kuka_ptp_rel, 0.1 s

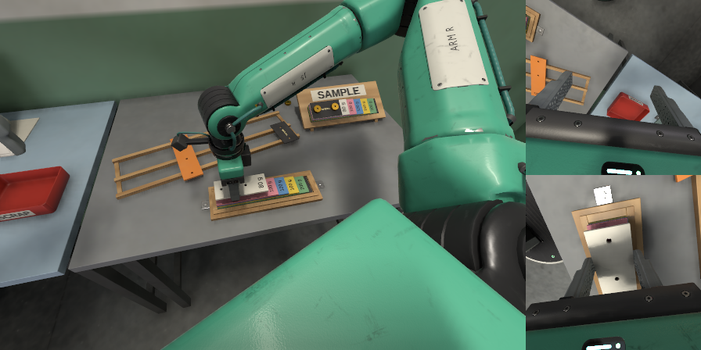R joints 117 42 -123 128 -83 66 11, 438 -173 63, 0 1 -100, 93 -37 0, 54. L joints 117 40 -84 111 -62 104 -104, 462 152 319, 0 0 -100, 0 100 0, 110. Torso joints 546. Base. Camera 118 -43 512, 53 -36 -77, -56 -83 0

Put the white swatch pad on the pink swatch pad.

R: PTP_REL {A1 -0.30, A2 -0.14, A3 -0.10, A4 -0.01, A5 -0.36, A6 -0.19, A7 0.23}
R: GRIP(44.0)
